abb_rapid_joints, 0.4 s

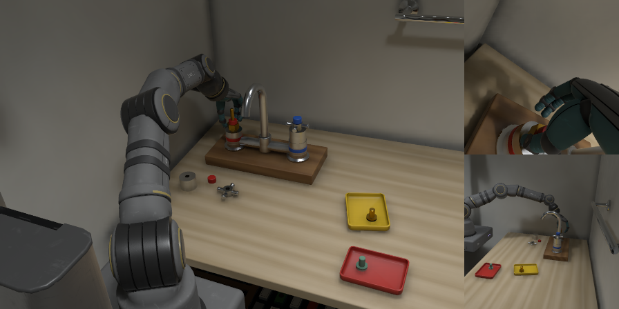R joints -31 58 -26 50 -2 45 42, 675 163 101, 0 0 -100, 95 -31 0, 36, tips 13 15 104, 18 63 105, 4 63 105. Torso joints 461. Base. Camera -385 -404 763, 74 40 -54, 43 -90 -8
MoveAbsJ [-31.3,57.8,-25.7,50.3,-2.0,45.1,41.6], vmax, fine, tool0;
g_MoveTo 35.6;
Set_thumb [12.5,15.0,104.3];
Set_index [17.7,63.1,105.5];
Set_middle [3.6,63.4,105.2];
Set_torso [461.1];
Set_base [0.0,0.0,0.0];

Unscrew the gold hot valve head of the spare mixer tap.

MoveAbsJ [-32.6,50.0,-26.5,64.7,-2.9,38.1,40.0], vmax, fine, tool0;
g_MoveTo 34.9;
Set_thumb [11.5,16.5,104.6];
Set_index [17.7,62.8,105.0];
Set_middle [4.1,63.3,105.1];
